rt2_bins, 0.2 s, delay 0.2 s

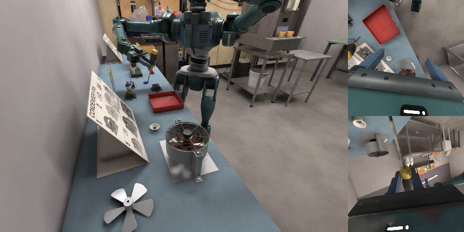R 459 -126 264, 16 92 -35, -99 17 0, 27. L 405 95 379, 0 0 -100, 0 100 0, 110. Base. Camera 1189 320 508, -76 -33 -56, -39 92 0

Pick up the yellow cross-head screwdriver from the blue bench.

0 128 128 128 128 128 128 254 128 128 128 128 128 128 0 131 138 125
